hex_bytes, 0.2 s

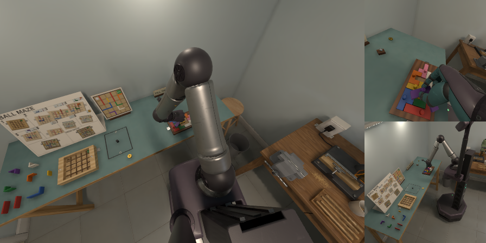R -33 693 481, -10 95 29, 93 -1 37, 3, tips 15 33 124, 16 56 126, 6 45 64, -10 42 57, -22 41 52. Base. Camera 789, 0 84 54, 100 0 0

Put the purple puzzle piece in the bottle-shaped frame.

82993282A73E7E3A84FF4800800800800800800800800800800800800800800800800800800
